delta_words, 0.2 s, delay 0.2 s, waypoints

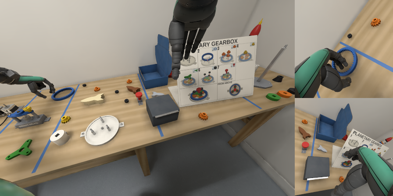R 71 109 258, 0 100 0, 25 0 97, 96, tips 15 -12 123, 21 106 124, 4 106 125, -13 107 122, -28 104 102. L -591 312 439, -1 100 -1, -18 -1 -98, 30, tips 15 -25 124, 24 -70 125, 7 -69 125, -10 -40 66, -21 -39 59. Base. Camera 385, -4 66 75, 100 7 0

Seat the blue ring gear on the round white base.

R right 0 L left 1 down 6 away 1 tipaway 0 open 1t500501500i500501500m500500500r500500501l500500500 B500500499
